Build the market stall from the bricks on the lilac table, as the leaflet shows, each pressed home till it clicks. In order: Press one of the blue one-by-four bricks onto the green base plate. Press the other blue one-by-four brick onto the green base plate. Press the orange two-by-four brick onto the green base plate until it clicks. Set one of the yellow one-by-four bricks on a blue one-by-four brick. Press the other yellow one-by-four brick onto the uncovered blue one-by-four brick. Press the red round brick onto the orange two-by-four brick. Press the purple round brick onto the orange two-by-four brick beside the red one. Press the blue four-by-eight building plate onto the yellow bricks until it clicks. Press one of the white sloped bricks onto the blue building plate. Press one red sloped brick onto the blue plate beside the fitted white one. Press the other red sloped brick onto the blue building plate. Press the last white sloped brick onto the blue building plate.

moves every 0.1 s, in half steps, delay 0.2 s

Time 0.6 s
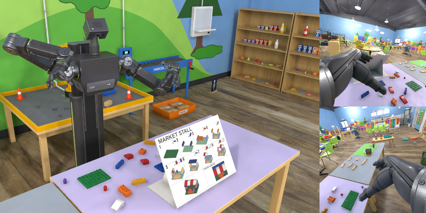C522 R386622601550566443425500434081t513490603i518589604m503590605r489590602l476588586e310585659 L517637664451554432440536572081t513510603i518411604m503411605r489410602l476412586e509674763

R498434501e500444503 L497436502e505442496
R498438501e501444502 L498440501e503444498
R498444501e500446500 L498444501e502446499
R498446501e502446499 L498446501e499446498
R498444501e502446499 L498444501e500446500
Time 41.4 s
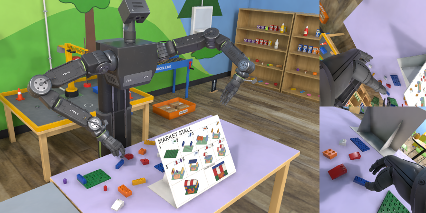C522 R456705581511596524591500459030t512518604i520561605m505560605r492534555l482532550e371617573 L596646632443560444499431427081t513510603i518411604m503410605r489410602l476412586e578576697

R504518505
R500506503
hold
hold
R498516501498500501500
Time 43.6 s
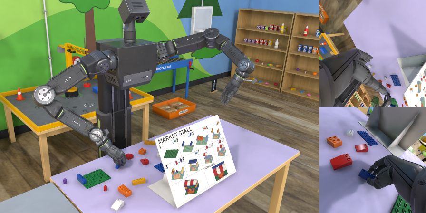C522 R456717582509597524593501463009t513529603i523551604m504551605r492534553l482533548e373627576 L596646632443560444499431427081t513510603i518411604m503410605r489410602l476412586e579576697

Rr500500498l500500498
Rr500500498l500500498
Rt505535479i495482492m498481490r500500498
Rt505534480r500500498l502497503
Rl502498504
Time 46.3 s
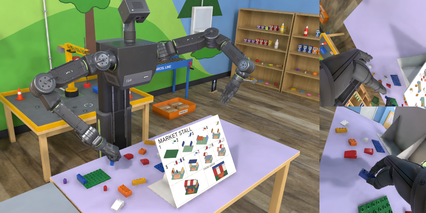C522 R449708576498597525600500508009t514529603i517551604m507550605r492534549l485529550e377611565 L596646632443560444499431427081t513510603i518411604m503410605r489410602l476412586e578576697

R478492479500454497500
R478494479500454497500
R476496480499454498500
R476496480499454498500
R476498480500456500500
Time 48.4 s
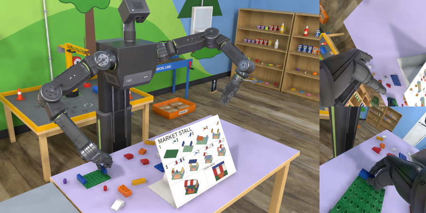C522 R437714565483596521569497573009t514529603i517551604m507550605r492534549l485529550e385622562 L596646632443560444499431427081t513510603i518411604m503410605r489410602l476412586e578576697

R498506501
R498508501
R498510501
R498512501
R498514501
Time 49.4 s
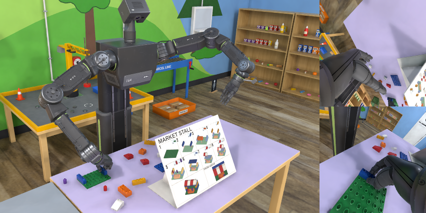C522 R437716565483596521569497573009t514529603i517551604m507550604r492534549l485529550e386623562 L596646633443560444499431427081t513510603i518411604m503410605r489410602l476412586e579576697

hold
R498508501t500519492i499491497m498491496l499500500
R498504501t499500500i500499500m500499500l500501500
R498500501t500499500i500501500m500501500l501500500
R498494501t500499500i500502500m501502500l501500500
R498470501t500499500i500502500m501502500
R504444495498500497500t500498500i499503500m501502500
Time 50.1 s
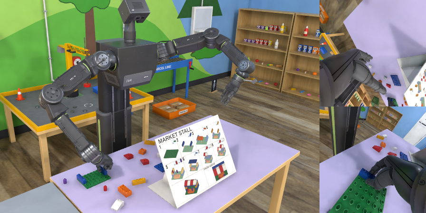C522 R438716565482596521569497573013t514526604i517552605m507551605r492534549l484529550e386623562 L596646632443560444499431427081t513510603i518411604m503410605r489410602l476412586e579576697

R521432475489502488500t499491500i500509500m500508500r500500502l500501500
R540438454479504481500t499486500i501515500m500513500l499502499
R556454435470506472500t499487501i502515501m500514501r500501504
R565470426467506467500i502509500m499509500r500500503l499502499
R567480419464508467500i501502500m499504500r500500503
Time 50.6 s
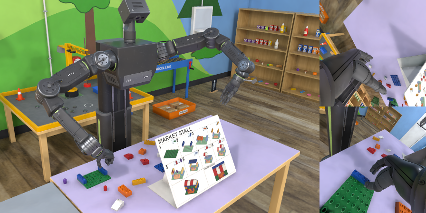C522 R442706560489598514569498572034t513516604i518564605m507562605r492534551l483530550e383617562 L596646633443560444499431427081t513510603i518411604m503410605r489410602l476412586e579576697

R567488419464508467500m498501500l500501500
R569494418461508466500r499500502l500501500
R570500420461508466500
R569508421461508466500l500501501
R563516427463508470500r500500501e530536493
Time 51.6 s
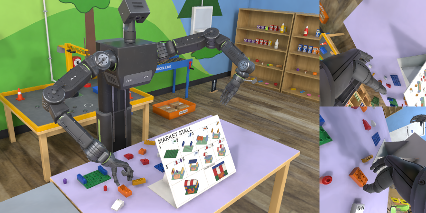C522 R467708530527591469575500566046t513510605i520568605m505569605r492534556l482533550e389625561 L596646632443560444499431427081t513510603i518411604m503410605r489410602l476412586e578576697

hold
hold
R500516503
R501532502500498500500
R502542503
R501540502
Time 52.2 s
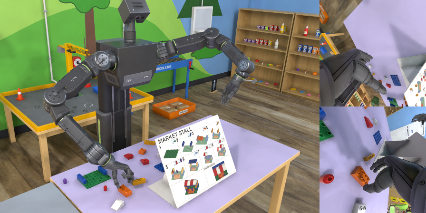C522 R468710530527591468575501566046t513510605i520568605m505569605r492534556l482533550e391627561 L596646632443560444499431427081t513510603i518411604m503410605r489410602l476412586e578576697

R500528503
R500514503
hold
hold
hold
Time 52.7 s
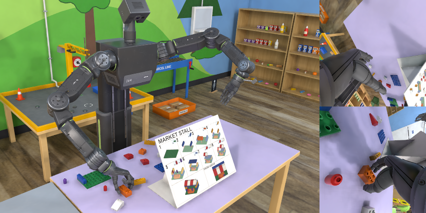C522 R468717530528591469575500567046t513510605i520568605m505569605r492534556l482533550e393632562 L596646632443560444499431427081t513510603i518411604m503410605r489410602l476412586e578576697

Rt500505499i500494500m500494500
Rt500511499i500489500m500489500
Rt500506499i500497500m500498499
Rt501520496i499491499m500491498r500500498l500500498
Rt500498500i500497500m500496500r501500500l501500500
Rt500509498i500493499m500493499r500500499
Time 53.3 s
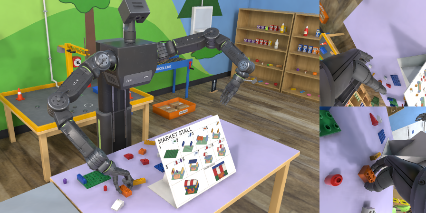C522 R468717530527591468575501567031t513517604i520561605m505561605r492534556l482533550e394632562 L596646632443560444499431427081t513510603i518411604m503410605r489410602l476412586e578576697

Rt502526491i499485496m499487495r500500498l500501499
Rt505542479i498480493m499482491l500500498
Rm499482491r500500497
Rt505542478i497477492m500479491l501500498
Rt505540479r500500498
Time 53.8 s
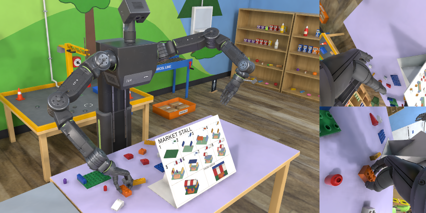C522 R468717530527591468575501567026t513520604i520559605m505559604r492534553l482533548e394632562 L596646632443560444499431427081t513510603i518411604m503410605r489410602l476412586e579576697

Rt504536483i498480493m500482492r500500498l501500498
Rt503529488i500484495m498485494r500500498l500500498
Rt502523493i500488497m498489497r500500498
Rt502520494i500489497m499490497l502497503
Rl502498504
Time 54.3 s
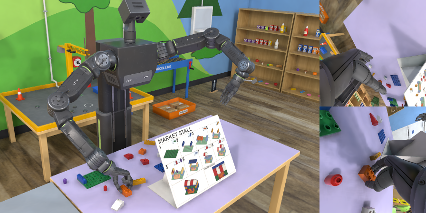C522 R468717530527591468575501567025t513521604i519559605m506559605r492534550l483533546e394632562 L596646632443560444499431427081t513510603i518411604m503410605r489410602l476412586e578576697

Rl502498504
Rl501498503
hold
hold
hold
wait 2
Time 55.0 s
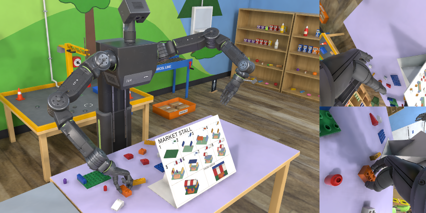C522 R468717530528591468575501567026t513519604i520558605m505559605r492534549l484529550e393632562 L596646632443560444499431427081t513510603i518411604m503410605r489410602l476412586e579576697

hold
R498474501
R497448502500502500500
R487432507500514500500
R479434512500528500500
R472450520500538500500
R469466522502544499500
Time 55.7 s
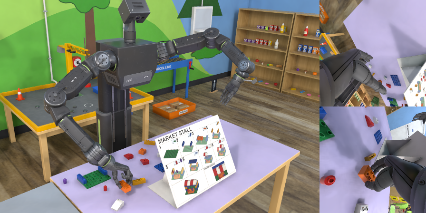C522 R467710530526591467577501563026t513519604i520558605m505559605r492534549l484529550e390627562 L596646632443560444499431427081t513510603i518411604m503410605r489410602l476412586e579576697

R468478521502546499500
R468486521500544500500
R471490518500540500500
R478492521502534496500
R482492520502530496500
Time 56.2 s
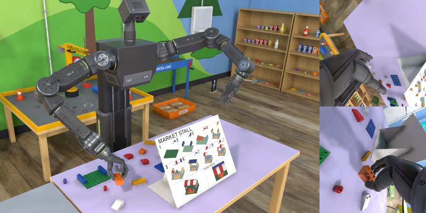C522 R460704533514591460593502537026t513519604i520558605m505559605r492534549l484529550e382616563 L596646632443560444499431427081t513510603i518411604m503410605r489410602l476412586e579576697

R481494521503532498500
R474496519500538500500
R468496518499544498500e473502524
R467496516497548500500e476500522
R467494516496548498500
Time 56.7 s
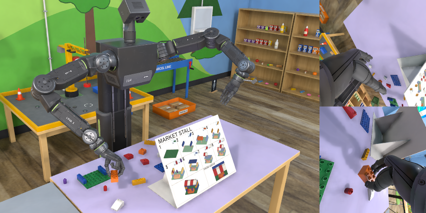C522 R456703537505591459599501514026t513520604i520558605m505559605r492534549l484529550e377614566 L596646632443560444499431427081t513510603i518411604m503410605r489410602l476412586e578576697

R468496518499548498500
R468500518499548498500
R468502518499548498500
R467502519499548498500
R467504519500546500500
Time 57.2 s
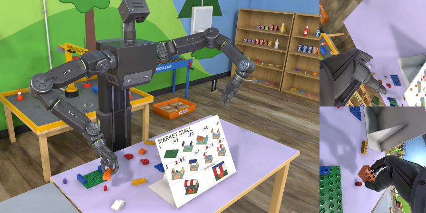C522 R449703540491591459598500480026t513520604i520558605m505559605r492534549l484529550e373614570 L596646632443560444499431427081t513510603i518411604m503410605r489410602l476412586e579576697

R468504521498546501500
R467506519498546501500
R467508519498546501500
R467510519500546500500
R468520518500546500500
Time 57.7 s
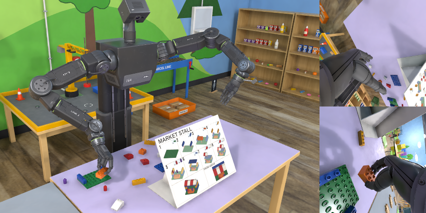C522 R442704544479591463586499449026t513520604i520558605m505559605r492534549l484529550e372617573 L596646632443560444499431427081t513510603i518411604m503410605r489410602l476412586e579576697

R470532517500542500500
R478542514501532502500
R487548509
R495538506
hold
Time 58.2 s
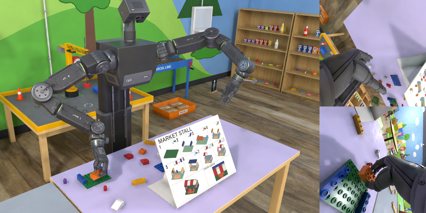C522 R436709547470591471568499427026t513520604i520558605m505559605r492534549l484529550e371626579 L596646632443560444499431427081t513510603i518411604m503410605r489410602l476412586e579576697

hold
R498502501
hold
hold
R500502500497502500500
R499504498494504499500
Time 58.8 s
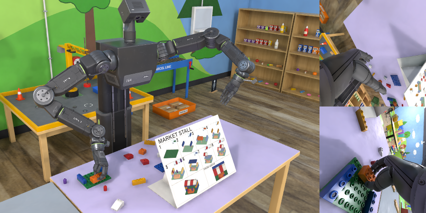C522 R436713548469591472567500425026t513520604i520558605m505559605r492534549l484529550e371631581 L596646632443560444499431427081t513510603i518411604m503410605r489410602l476412586e579576697

R499504498
R499504498
R498506501
R498506501
R498508501
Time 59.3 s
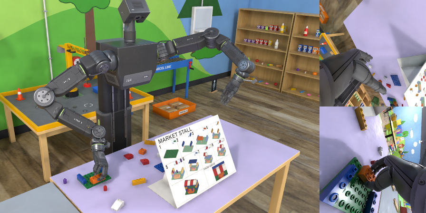C522 R436714547468590470565498424026t513520604i520558605m505559605r492534549l484529550e371632583 L596646632443560444499431427081t513510603i518411604m503410605r489410602l476412586e579576697

R498510501
R498512501
R498514501
R498514501
hold
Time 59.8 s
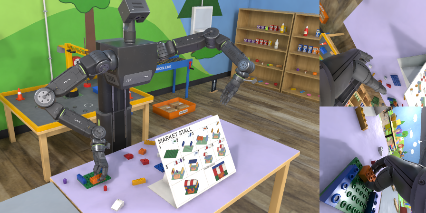C522 R436715547468590470565498424026t512520604i520558605m505558605r492534549l484529550e372633583 L596646633443560444499431427081t513510603i518411604m503410605r489410602l476412586e579576697

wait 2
R496510501
hold
R496508501t502511498i500495499m500495499
R496502501t500499500i500499500m500499500
R496500501i500501500m500501500
R496496501t500499500i500502500m500502500
R496484501t500499500i500502500m500502500
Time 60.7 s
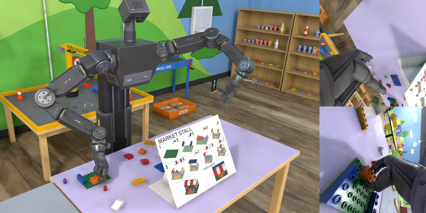C522 R436715547468590470565498424027t511518604i520558605m505559605r492534549l484529550e372634584 L596646633443560444499431427081t513510603i518411604m503410605r489410602l476412586e579576697

R497464502t500498500i500503500m500503500
R494454502504500495500t501493500i500507500m500506500r500500502l500501500
R488456504511500487500t501494500m500506500r500500503
R479468505519500479500r500499503l499502499e494402450
R473482507526500471500t501499500r500500502l499502499
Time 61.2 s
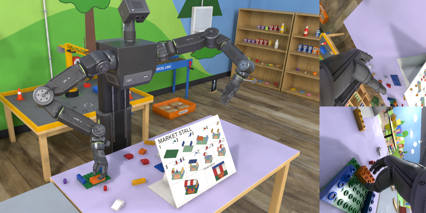C522 R436711547469590471565498424035t511515604i520563605m505563605r492534550l484529550e371630581 L596646632443560444499431427081t513510603i518411604m503410605r489410602l476412586e579576697

R471492508531500468500r500500502l499502499
R471496511534500465500
R474504512532500469500r500500502l500501500
R478516511527502476500
R483528507520502483500
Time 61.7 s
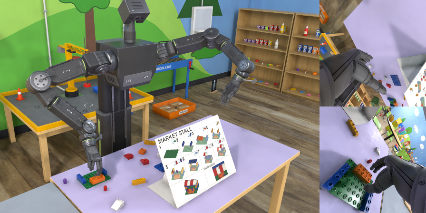C522 R431708549488598486565498424044t512511604i520567605m505567605r492533553l482532549e372608570 L595646632443560444499431427081t513510603i518411604m503410605r489410602l476412586e578576697

R489532505r499500501l500501501
R492530503
R497526502
R497524502m500501501
Ri501502501
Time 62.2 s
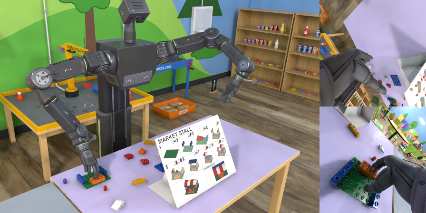C522 R429712551500600499565500424043t512511604i520566605m505567604r492533555l482533550e373606568 L595646633443560444499431427081t513510603i518411604m503410605r489410602l476412586e578576697

R494512502i501504502m501503502
R491498501i502505502m501504502
R491484501i502506502m501505502
R494476502i502506501
R497472502
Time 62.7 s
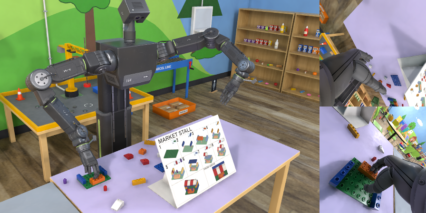C522 R429712551501600498564498424042t512511604i519565605m505566605r491533555l482533550e372607570 L595646633443560444499431427081t513510603i518411604m503410605r489410602l476412586e579576697

Ri500499500m500499500
R498488504i499498499m500498499
Ri499497499
hold
hold
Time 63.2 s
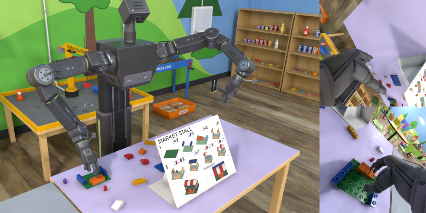C522 R429709551500600500565500424045t512511604i520569606m506569606r491533555l482533550e377600564 L596646632443560444499431427081t513510603i518411604m503410605r489410602l476412586e578576697

hold
Re494504505
hold
Re487508509
hold
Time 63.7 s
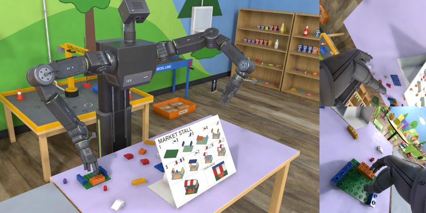C522 R429709551499600500565500424044t512511604i520567605m506567605r491533555l482533550e377600564 L596646632443560444499431427081t513510603i518411604m503410605r489410602l476412586e578576697

R500496503t500505500i500495500m500495500e490504510 Le500502497
R500492503
R501472502m500495500
R501450502t500501500i500499500m500499500
R526438498505504494500t501511499i500495500m500495499r500501499l500500499
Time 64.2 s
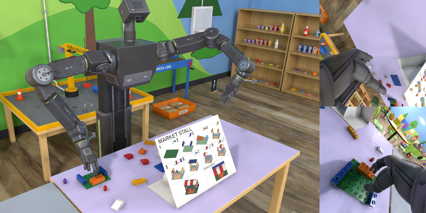C522 R429708551499600500564500424037t513514604i520564605m506564605r491533555l482533550e375600566 L595646632443560444499431427081t513510603i518411604m503410605r489410602l476412586e579576697

R560444494511510485500t500501500i500498500m500498500r500501500
R595462491518516477500t501510498i500495499m500494499
R618480489521518470500t500497501i500501501m500501501r500500501l501500500
R628492486523522466500i500501501
R632496484521522465500t499495501
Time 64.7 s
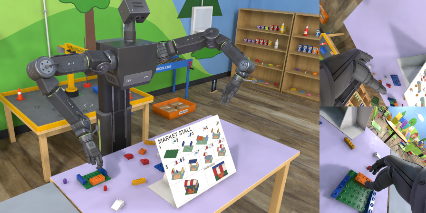C522 R437699550506600504561500421026t513521604i520559605m506559605r491534555l482533550e379593563 L596646632443560444499431427081t513510603i518411604m503410605r489410602l476412586e579576697

R634500484522522462500
R639506491519520462500
R637522495519518464500
R625540499515516469500
R594552501511512477500
